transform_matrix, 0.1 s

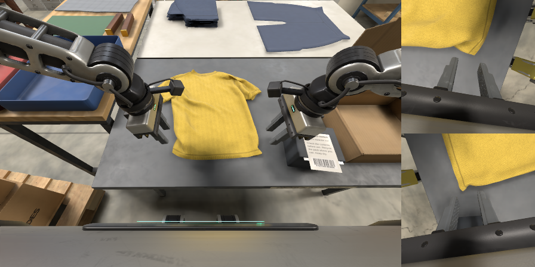R 335 -199 99, 2 22 -98, 100 0 2, 32. L 339 99 100, 2 -22 -98, -100 0 -2, 35. Base. Head 0 58. Camera 109 0 468, 53 0 -85, 0 -100 0
right matrix: -0.008 1.000 0.019 0.335 0.975 0.003 0.221 -0.199 0.221 0.021 -0.975 0.099; gripper: 0.032
left matrix: -0.006 -1.000 0.017 0.339 -0.976 0.002 -0.218 0.099 0.218 -0.018 -0.976 0.100; gripper: 0.035
base: 0.000 0.000 0.000
head: -0.001 1.014

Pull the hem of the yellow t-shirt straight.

right matrix: -0.005 1.000 0.000 0.317 0.977 0.005 0.214 -0.196 0.214 0.001 -0.977 0.096; gripper: 0.035
left matrix: -0.003 -1.000 0.000 0.321 -0.977 0.003 -0.212 0.094 0.212 -0.001 -0.977 0.097
head: -0.001 1.012
